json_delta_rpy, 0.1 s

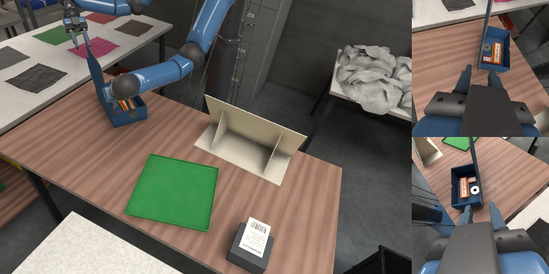R 581 -186 249, -1 74 -67, 100 1 -1, 40. L 575 243 248, 1 -74 -67, -100 -2 0, 40. Base. Camera 760 1061 863, -45 -55 -70, -84 52 12

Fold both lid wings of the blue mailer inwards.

{"right": {"position": {"x": 0.5, "y": -0.1, "z": -8.9}}, "left": {"position": {"x": -0.9, "y": 0.0, "z": -8.7}}}
